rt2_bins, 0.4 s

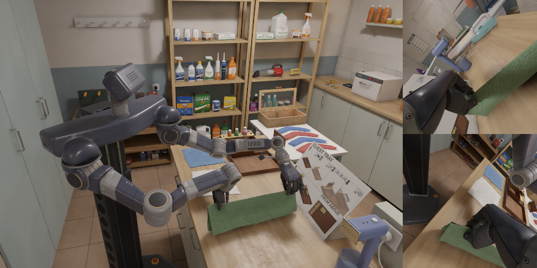R 393 182 133, 12 -8 -99, -79 60 -15, 0, tips 14 34 124, 21 49 125, 3 49 126, -12 47 122, -28 49 109. L 605 465 132, 20 -3 -98, -78 61 -17, 2, tips 17 -31 124, 21 -48 125, 3 -47 125, -13 -47 122, -27 -85 110. Base. Camera 872 -571 927, -54 71 -45, 79 61 1

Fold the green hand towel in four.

0 96 153 88 117 113 128 255 128 128 128 128 128 128 128 128 128 128 128 128 128 128 128 96 152 87 113 109 127 255 128 128 128 128 128 128 128 128 128 128 128 128 128 128 128 128 128 128
